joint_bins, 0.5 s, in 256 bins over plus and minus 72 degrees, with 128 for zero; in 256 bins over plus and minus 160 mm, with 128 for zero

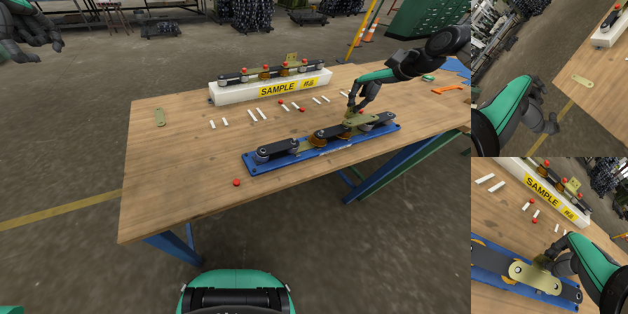R joints 88 63 -67 76 85 -68 -5, 620 -394 91, -8 -2 -100, 96 28 -9, 0, tips 15 40 124, 24 53 126, 6 55 125, -10 43 56, -22 42 51. L joints 111 74 -70 93 83 -84 18, 547 407 261, 0 0 -100, -100 1 0, 29, tips 17 -16 107, 17 -77 108, 6 -44 74, -10 -40 66, -21 -40 60. Torso joints 198. Base. Head 0 40. Camera 163 0 389, 64 0 -77, 0 -100 0

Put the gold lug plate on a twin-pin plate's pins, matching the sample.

125 133 130 133 130 134 128 0 128 128 128 128 128 128 128 128 128 128 128 128 128 128 128 128 128 128 128 128 128 128 76 128 128 128 128 128 128 128 128 128 128 128 128 128 128 128 128 128 128 128 128 128
